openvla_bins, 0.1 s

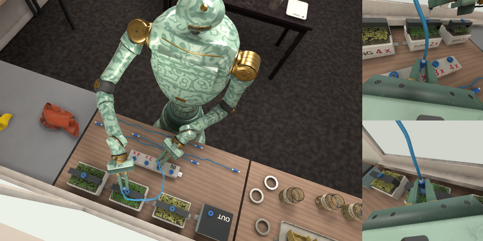R -255 299 1011, 13 99 10, -98 15 -15, 14. L -109 211 1139, -67 72 15, -67 -69 28, 14. Base. Camera 1226, 7 -43 -90

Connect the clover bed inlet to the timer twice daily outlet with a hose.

128 128 128 128 128 128 0 128 128 128 128 128 128 0 128 128 128
